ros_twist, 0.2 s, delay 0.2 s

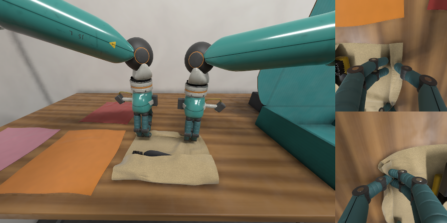R 492 -74 818, 0 1 -100, -99 13 0, 0, tips 0 -6 146, 12 3 146, -12 5 147. L 510 72 827, 4 0 -100, 99 -14 4, 10, tips 0 15 144, 12 -14 146, -12 -12 145. Base. Head 0 28. Camera 199 0 1067, 88 0 -47, 0 -100 0

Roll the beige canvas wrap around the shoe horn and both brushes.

right_twist: {linear: {x: 0.000, y: 0.000, z: 0.000}, angular: {x: 0.00, y: 0.00, z: 0.00}}
right_gripper: {position: 0.000}
right_thumb: {thumb_x: 0.000, thumb_y: 0.000, thumb_z: 0.000}
right_index: {index_x: 0.000, index_y: 0.000, index_z: 0.000}
right_middle: {middle_x: 0.000, middle_y: 0.000, middle_z: 0.000}
left_twist: {linear: {x: 0.000, y: 0.000, z: 0.000}, angular: {x: 0.00, y: 0.00, z: 0.00}}
left_gripper: {position: 0.021}
left_thumb: {thumb_x: 0.000, thumb_y: 0.000, thumb_z: 0.000}
left_index: {index_x: 0.000, index_y: 0.000, index_z: 0.000}
left_middle: {middle_x: 0.000, middle_y: 0.000, middle_z: 0.000}
cmd_vel: {linear: {x: 0.000, y: 0.000}, angular: {z: 0.00}}
head: {pan: 0.00, tilt: 0.00}
